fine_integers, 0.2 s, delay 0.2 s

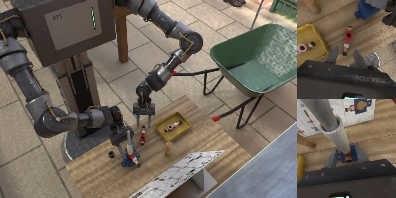R 497 -2 73, 73 0 -68, 0 -100 0, 52. L 398 148 70, 30 -24 -93, -63 -77 0, 46. Base. Camera 996 -277 1169, -51 38 -77, 58 81 2
49680,-199,7317,28791,42,12485,5237,39771,14808,6980,27899,-9979,5512,4599,0,0,0

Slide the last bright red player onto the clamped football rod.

49644,-227,7293,28816,72,12469,0,39780,14809,6976,27899,-9977,5507,4599,8,0,-2
